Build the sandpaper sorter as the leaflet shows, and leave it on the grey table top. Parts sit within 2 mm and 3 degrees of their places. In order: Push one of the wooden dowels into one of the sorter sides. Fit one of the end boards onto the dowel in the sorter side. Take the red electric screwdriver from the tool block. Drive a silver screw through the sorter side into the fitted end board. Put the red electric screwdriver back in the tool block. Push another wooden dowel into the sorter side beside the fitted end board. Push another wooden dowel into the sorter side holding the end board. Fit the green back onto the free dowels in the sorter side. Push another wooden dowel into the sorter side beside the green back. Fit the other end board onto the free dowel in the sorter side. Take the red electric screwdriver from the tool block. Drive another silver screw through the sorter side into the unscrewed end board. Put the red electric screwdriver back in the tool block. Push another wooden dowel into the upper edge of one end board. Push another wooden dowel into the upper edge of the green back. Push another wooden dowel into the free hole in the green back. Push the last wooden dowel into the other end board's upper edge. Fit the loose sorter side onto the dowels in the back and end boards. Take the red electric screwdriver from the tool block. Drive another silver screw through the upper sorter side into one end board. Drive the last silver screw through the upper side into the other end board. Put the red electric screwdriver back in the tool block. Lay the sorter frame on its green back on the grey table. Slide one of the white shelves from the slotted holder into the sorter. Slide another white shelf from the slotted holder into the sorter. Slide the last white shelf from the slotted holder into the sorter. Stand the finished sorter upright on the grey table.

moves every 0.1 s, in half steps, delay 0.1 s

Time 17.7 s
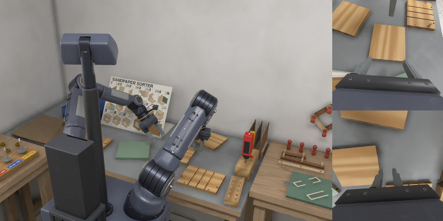C526 R541742632500600500591500459026e537645563 L493740654556579474459499409090e401655634

L500510498502500500500
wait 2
L498498498
hold
R500504498 L498512498
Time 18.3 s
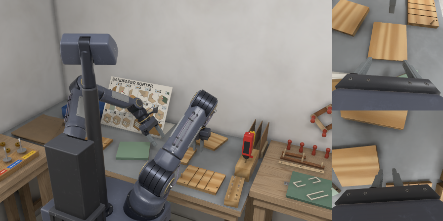C526 R541742632500600500591500459026e537645563 L493742654556579475459500409090e401656634

R498512498500498500500 L500534498
R496524500 L500550498
R498536500 L500552498
R500542498 L500538498
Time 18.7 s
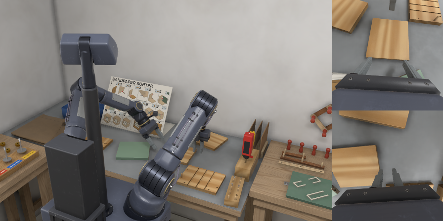C526 R541747632500600500591500460026e538647565 L493751654556579475459500409090e402661638

R500538498 L500516498
R496528498 L502502496
R490512503 L506498496
R484502505 L508498495
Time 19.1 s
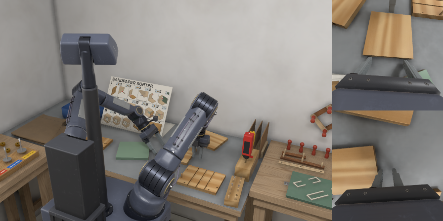C526 R540753632500600500591500460026e538650568 L493753653556579475459500409090e403662638

R484498505
R486494503
R490486503 L498500498
R490472503
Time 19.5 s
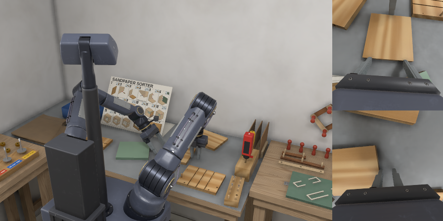C526 R538753633500600500591500459025e537649568 L494753653556579475459500409090e403662638

R488456503 L500500498
R484444505 L498500498
R479434508
R471430511 L500498496
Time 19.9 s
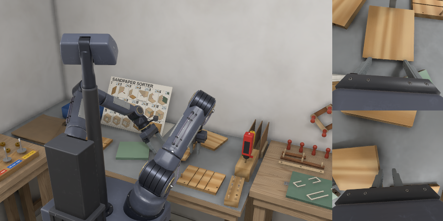C526 R536742634500600500591499459025e535645565 L493753654556579475459500409090e402662638

R463430513 L500498496
R455430518
R452436520 L500500498
R448442523
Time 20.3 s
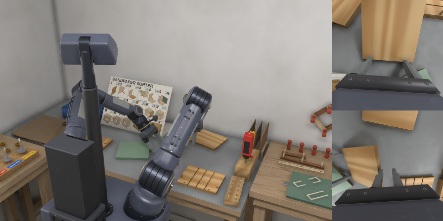C526 R530729637500600500591500459025e530641564 L492753654556579475459500409090e402662638

R442446525 L500500498
R436454528 L500500496
R432462528e474504524 L500500496
R434472528e476508526 L496500498
